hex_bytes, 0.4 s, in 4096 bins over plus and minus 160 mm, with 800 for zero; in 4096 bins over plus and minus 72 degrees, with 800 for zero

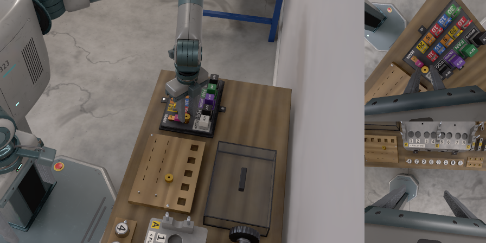R -301 768 415, 0 100 0, -32 0 -95, 128. L 17 1049 896, 0 100 0, 78 0 62, 31. Camera 1085, 0 77 64, 100 0 0

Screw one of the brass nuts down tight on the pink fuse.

8008008008008008000008037FF7FE800801791FA7
